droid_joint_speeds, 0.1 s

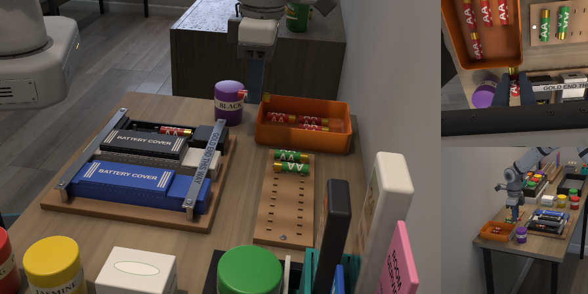R joints 37 34 99 0 48 -17, 500 -327 86, -1 0 -100, -33 -94 0, 13. Torso joints 451. Camera 350 -929 376, 14 83 -53, 99 -15 2

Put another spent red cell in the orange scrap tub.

[-0.10, 0.26, -0.26, 0.00, 0.00, 0.10, 1.00, 0.000]
